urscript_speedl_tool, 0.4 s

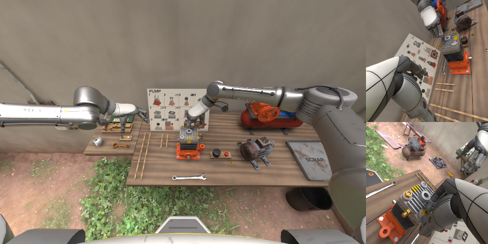R 68 562 457, 2 100 0, -94 2 -33, 2, tips 17 37 122, 19 64 123, 7 47 74, -11 44 66. L -233 501 413, 0 100 0, -79 0 -62, 104, tips 9 10 133, 25 -111 135, 7 -113 136, -11 -113 132. Base. Head 0 49. Camera 781, 0 75 66, 100 0 0

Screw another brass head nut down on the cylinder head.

speedl(in_tool([0.003, -0.002, 0.001, -0.02, 0.03, 1.61]), a=5) # right
rq_move(255) # right
set_thumb([0.000, 0.002, 0.000]) # right
set_index([0.000, 0.000, 0.000]) # right
set_middle([0.000, 0.000, -0.009]) # right
set_ring([0.000, 0.003, -0.007]) # right
speedl(in_tool([0.000, 0.000, 0.000, 0.00, 0.00, 0.00]), a=5) # left
rq_move(1) # left
set_thumb([0.000, 0.000, 0.000]) # left
set_index([0.000, 0.000, 0.000]) # left
set_middle([0.000, 0.000, 0.000]) # left
set_ring([0.000, 0.000, 0.000]) # left
set_base([0.000, 0.000, 0.000])
set_head([0.00, 0.00])
